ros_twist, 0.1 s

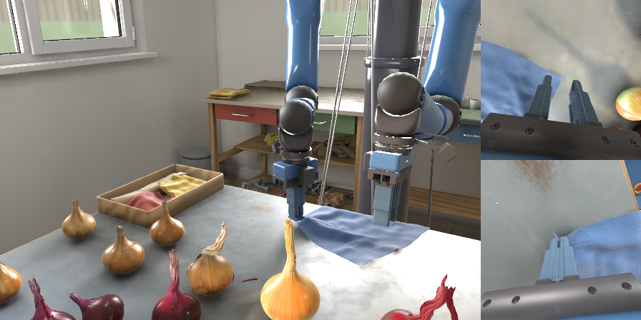R 479 -11 32, 0 1 -100, -94 34 0, 2. L 548 216 105, 14 0 -99, 99 1 14, 29. Base. Camera 1262 435 452, -75 -58 -31, -60 80 -3

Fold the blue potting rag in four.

right_twist: {linear: {x: 0.045, y: -0.064, z: -0.002}, angular: {x: -0.04, y: 0.00, z: 0.23}}
right_gripper: {position: 0.003}
left_twist: {linear: {x: 0.003, y: -0.063, z: -0.007}, angular: {x: 0.00, y: 0.04, z: 0.00}}
left_gripper: {position: 0.029}
cmd_vel: {linear: {x: 0.000, y: 0.000}, angular: {z: 0.00}}
